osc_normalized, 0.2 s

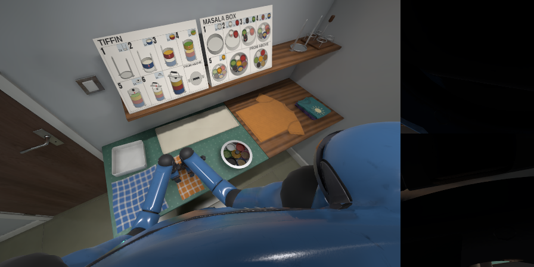R 422 -43 24, 0 0 -100, 99 15 0, 70. L 405 42 42, 1 -8 -100, -99 -15 0, 70. Base. Camera 99 -20 910, 53 -16 -83, -28 -96 0

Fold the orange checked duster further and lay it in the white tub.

[-0.002, 0.003, -0.055, 0.000, 0.000, 0.000, -0.49, 0.000, -0.002, -0.049, 0.000, 0.000, 0.000, -0.49, 0.000, 0.000, 0.000]
